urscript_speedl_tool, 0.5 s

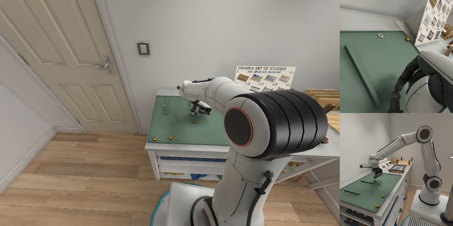R 204 582 565, 0 100 0, 89 0 46, 6, tips 25 45 155, 25 83 157, 9 62 94, -14 58 84, -30 58 76. Base. Camera 609, 0 71 70, 100 0 0

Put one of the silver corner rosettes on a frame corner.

speedl(in_tool([0.000, 0.000, -0.134, 0.00, 0.00, 0.00]), a=5)
rq_move(255)
set_thumb([0.000, 0.000, 0.000])
set_index([0.000, 0.000, 0.000])
set_middle([0.000, 0.001, -0.003])
set_ring([-0.001, 0.003, -0.005])
set_little([0.000, 0.001, -0.002])
set_base([0.000, 0.000, 0.000])
